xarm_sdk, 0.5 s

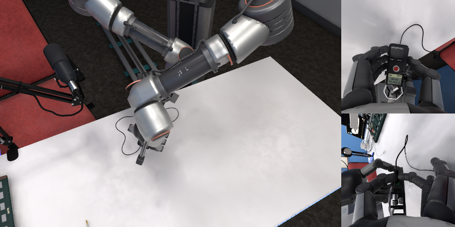R 563 82 108, 81 -23 -54, -58 -30 -75, 1, tips 0 -12 129, 23 77 145, 0 7 130, -23 78 145. L 602 111 81, -31 -30 -90, 10 -95 29, 38, tips 0 27 144, 23 -28 147, 0 -29 147, -23 -30 147. Base. Camera 969 348 757, -57 -24 -79, -38 92 0
right.set_servo_cartesian([562.8, 81.8, 108.4, -125.5, -22.0, -90.7])
right.set_gripper_position(6)
right.move_thumb(0.0, -11.6, 128.6)
right.move_index(23.0, 77.1, 144.7)
right.move_middle(0.0, 7.0, 130.3)
right.move_ring(-23.0, 77.6, 145.4)
left.set_servo_cartesian([601.7, 111.1, 81.4, 162.4, 18.9, 0.4])
left.set_gripper_position(256)
left.move_thumb(0.0, 26.7, 144.4)
left.move_index(23.0, -28.1, 146.8)
left.move_middle(0.0, -29.0, 146.6)
left.move_ring(-23.0, -29.8, 147.0)
base.move(0.0, 0.0, 0.0)

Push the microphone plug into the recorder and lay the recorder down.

right.set_servo_cartesian([564.3, 73.6, 110.9, -126.5, -19.9, -87.8])
right.set_gripper_position(0)
right.move_thumb(0.0, -4.3, 125.2)
right.move_index(23.0, 77.2, 144.6)
right.move_middle(0.0, -9.0, 117.3)
left.set_servo_cartesian([601.8, 106.6, 84.1, 162.5, 19.2, 1.1])
left.set_gripper_position(155)
left.move_thumb(0.0, 4.6, 136.6)
left.move_index(23.0, -12.4, 142.5)
left.move_middle(0.0, -11.0, 141.5)
left.move_ring(-23.0, -10.0, 141.7)
